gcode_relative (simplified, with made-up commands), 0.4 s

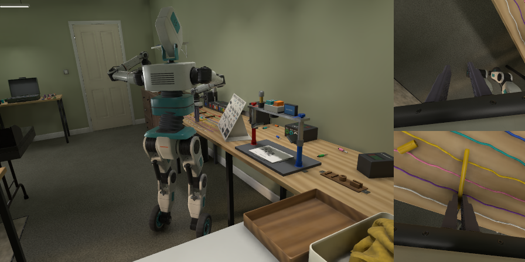R 481 12 22, 0 0 -100, -54 -84 0, 8. L 370 400 337, 0 0 -100, 29 -96 0, 39. Base. Camera -1469 -812 576, 88 38 -29, 37 -93 -7

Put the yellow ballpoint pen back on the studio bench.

T1 G91 G1 X0.4 Y-0.6 Z-19.8 A0.0 B0.0 C0.0 S0.0
